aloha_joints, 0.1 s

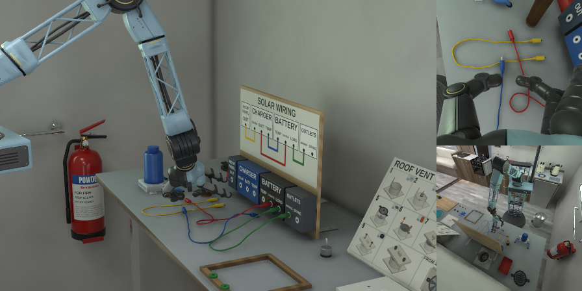R joints 14 52 -10 114 -88 -43 99, 698 -92 72, 40 47 -79, 87 -48 15, 24, tips 0 -25 158, 30 125 157, 0 22 160, -30 124 157. Torso joints 660. Camera -490 -1793 780, 59 77 -25, 79 -61 0
[0.251, 0.911, -0.178, 1.993, -1.530, -0.757, 1.735, 0.16, 0.000, -0.025, 0.158, 0.030, 0.125, 0.157, 0.000, 0.022, 0.160, -0.030, 0.124, 0.157, 0.660]

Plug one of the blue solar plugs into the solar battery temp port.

[0.221, 0.942, -0.190, 1.953, -1.618, -0.746, 1.796, 0.16, 0.000, -0.025, 0.158, 0.030, 0.124, 0.157, 0.000, 0.022, 0.160, -0.030, 0.125, 0.157, 0.660]
